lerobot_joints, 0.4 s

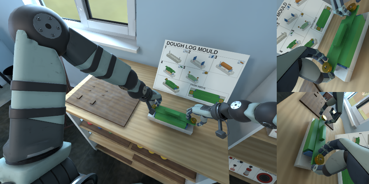R joints 135 22 26 109 0 -14 -67, 490 -77 903, 1 0 -100, 41 91 1, 33, tips 12 16 104, 20 62 105, 6 62 105, -8 34 55. L joints 142 18 24 121 15 10 -27, 491 116 903, 0 0 -100, -91 42 0, 34, tips 13 -16 105, 20 -62 105, 6 -62 106, -9 -34 55. Torso joints 667. Base. Head 24 47. Camera 126 33 1400, 62 28 -73, 41 -91 0
{"right_j1.pos": 134.6, "right_j2.pos": 22.1, "right_j3.pos": 25.7, "right_j4.pos": 109.1, "right_j5.pos": -0.5, "right_j6.pos": -14.4, "right_j7.pos": -66.6, "right_grip.pos": 41, "right_thumb_x.pos": 12.5, "right_thumb_y.pos": 16.1, "right_thumb_z.pos": 104.4, "right_index_x.pos": 20.2, "right_index_y.pos": 62.2, "right_index_z.pos": 105.3, "right_middle_x.pos": 5.5, "right_middle_y.pos": 62.1, "right_middle_z.pos": 105.0, "right_ring_x.pos": -8.1, "right_ring_y.pos": 33.8, "right_ring_z.pos": 55.1, "left_j1.pos": 141.9, "left_j2.pos": 18.5, "left_j3.pos": 24.3, "left_j4.pos": 121.4, "left_j5.pos": 14.6, "left_j6.pos": 9.8, "left_j7.pos": -26.7, "left_grip.pos": 42, "left_thumb_x.pos": 12.7, "left_thumb_y.pos": -15.9, "left_thumb_z.pos": 104.9, "left_index_x.pos": 20.4, "left_index_y.pos": -62.2, "left_index_z.pos": 105.3, "left_middle_x.pos": 5.6, "left_middle_y.pos": -62.2, "left_middle_z.pos": 105.6, "left_ring_x.pos": -8.7, "left_ring_y.pos": -33.8, "left_ring_z.pos": 55.3, "t1.pos": 666.8, "forward.pos": 0.0, "left.pos": 0.0, "turn_left.pos": 0.0, "pan.pos": 24.4, "tilt.pos": 46.9}

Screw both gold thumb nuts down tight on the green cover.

{"right_j1.pos": 126.9, "right_j2.pos": 15.8, "right_j3.pos": 23.2, "right_j4.pos": 89.5, "right_j5.pos": -12.5, "right_j6.pos": -49.0, "right_j7.pos": -94.3, "right_grip.pos": 41, "right_thumb_x.pos": 12.3, "right_thumb_y.pos": 16.2, "right_thumb_z.pos": 104.4, "right_index_x.pos": 20.3, "right_index_y.pos": 62.8, "right_index_z.pos": 105.8, "right_middle_x.pos": 5.5, "right_middle_y.pos": 61.9, "right_middle_z.pos": 104.9, "right_ring_x.pos": -8.2, "right_ring_y.pos": 33.9, "right_ring_z.pos": 54.3, "left_j1.pos": 141.9, "left_j2.pos": 5.9, "left_j3.pos": 31.5, "left_j4.pos": 121.9, "left_j5.pos": 36.0, "left_j6.pos": 12.1, "left_j7.pos": 16.4, "left_grip.pos": 42, "left_thumb_x.pos": 12.8, "left_thumb_y.pos": -16.0, "left_thumb_z.pos": 104.9, "left_index_x.pos": 20.4, "left_index_y.pos": -62.7, "left_index_z.pos": 105.2, "left_middle_x.pos": 5.6, "left_middle_y.pos": -62.2, "left_middle_z.pos": 105.6, "left_ring_x.pos": -8.4, "left_ring_y.pos": -34.0, "left_ring_z.pos": 54.9, "t1.pos": 667.4, "forward.pos": -0.1, "left.pos": 0.2, "turn_left.pos": 0.0, "pan.pos": 24.4, "tilt.pos": 46.9}
